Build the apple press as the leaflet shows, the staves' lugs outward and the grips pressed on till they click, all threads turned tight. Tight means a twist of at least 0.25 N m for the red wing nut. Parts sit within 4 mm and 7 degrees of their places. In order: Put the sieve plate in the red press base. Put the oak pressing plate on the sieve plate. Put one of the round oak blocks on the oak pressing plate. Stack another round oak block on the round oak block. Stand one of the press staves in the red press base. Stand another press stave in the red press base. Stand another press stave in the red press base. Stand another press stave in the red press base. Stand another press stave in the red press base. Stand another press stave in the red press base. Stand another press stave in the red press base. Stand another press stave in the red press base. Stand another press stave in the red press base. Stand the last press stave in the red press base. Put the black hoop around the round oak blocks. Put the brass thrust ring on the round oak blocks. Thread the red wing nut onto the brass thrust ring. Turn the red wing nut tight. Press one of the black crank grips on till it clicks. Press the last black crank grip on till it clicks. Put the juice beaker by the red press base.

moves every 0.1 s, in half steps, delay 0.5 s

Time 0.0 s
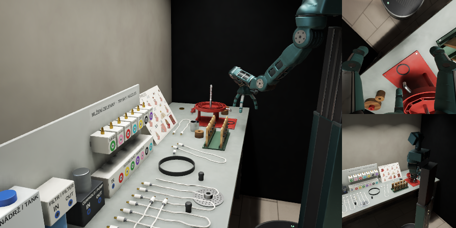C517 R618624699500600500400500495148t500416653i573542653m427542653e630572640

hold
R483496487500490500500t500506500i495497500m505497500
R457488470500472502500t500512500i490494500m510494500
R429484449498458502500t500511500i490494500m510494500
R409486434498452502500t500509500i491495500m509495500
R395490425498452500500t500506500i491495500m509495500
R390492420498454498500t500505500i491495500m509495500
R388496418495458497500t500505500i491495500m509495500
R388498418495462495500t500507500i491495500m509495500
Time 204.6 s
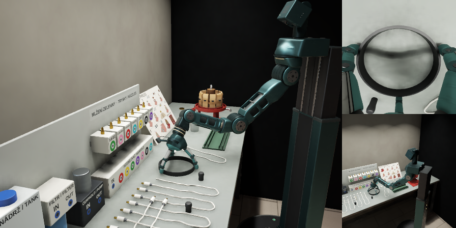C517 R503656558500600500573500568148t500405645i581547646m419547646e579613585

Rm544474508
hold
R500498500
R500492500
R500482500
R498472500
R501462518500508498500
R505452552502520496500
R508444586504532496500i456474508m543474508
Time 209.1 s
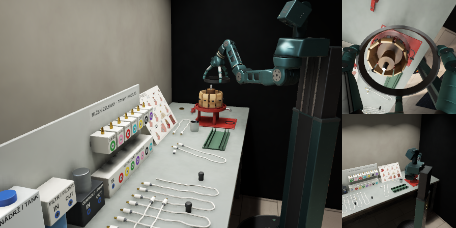C517 R579583735500600500589500454148t500407646i579546647m420546647e611569680

R452504468i460471508m541470508
R448508464i460471508m541470508
R461510472500500502500i460471508m541470508
R481512487i460471508m541470508
R498514498i460471508m541470508
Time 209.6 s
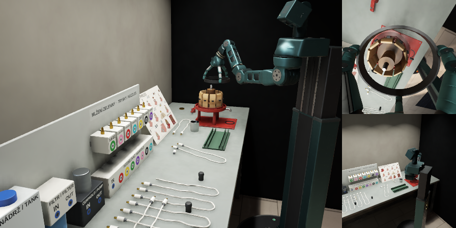C517 R577583734500600501589500455148t500407646i579546647m420546647e609570679

R502516500498500500500i460471508m541470508
R502522500i460471508m541470508
R500532498i460471508m541470508
R500544498i460471508m541470508
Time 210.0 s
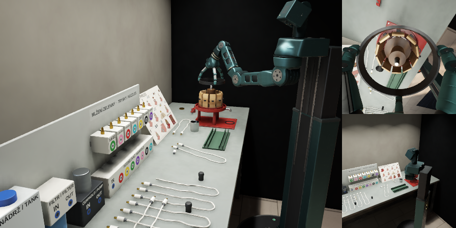C517 R568585728499600501589501455148t500407646i579546647m420546647e605574676

R500552500i460471508m541470508
R502558500i460471508m541470508
R502554500i461471508m541470508
R500544498i461471508m541470508
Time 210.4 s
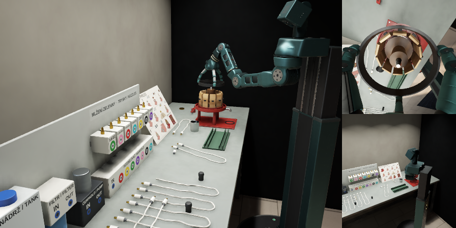C517 R568590728499600500589501455148t500407646i579546647m420546647e605577675

R500532498i461471508m541470508
R502528498500498500500t500534508i461471508m541470508
R502532500498496500500i461471508m541470508
R502536500498492500500i461471508m540470508
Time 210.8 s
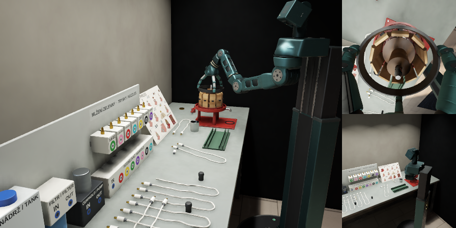C517 R568602728499600500589501455148t500407646i579546647m420546647e606586673

R502532498498488500500i461471508m540470508
R500528498500486500500i461471508m540470508
R500524496500482502500i461471508m540470508
R500522496500480500500i461471508m540470508
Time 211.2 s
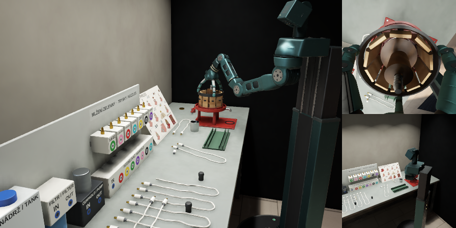C517 R568606728499600501589501455148t500406646i579546647m421546647e607588672

R502520498500480500500t500535508i462471508m540470508
R500514498500484500500i462471508m540470508
R500506498500492500500i462471508m540470508
R502502498i462471508m540470508
